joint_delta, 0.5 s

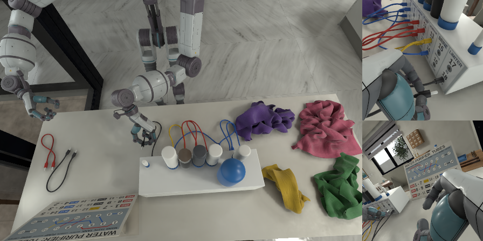R joints -26 64 18 96 -27 46 145, 474 -487 182, 9 90 -43, 99 -2 17, 11, tips 24 36 133, 26 81 135, 9 54 93. L joints 30 -1 -46 98 152 104 -46, 637 -84 74, 56 -25 -79, -13 -97 21, 0, tips 24 -43 133, 27 -70 136, 9 -56 79. Torso joints 555. Base. Camera 952 131 970, -43 -2 -90, 6 100 -5

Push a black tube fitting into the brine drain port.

R501500499499500501500501t500500500i500500501m500500500 L449521591522484479490500t504478488i504520487m500500500 B500500500
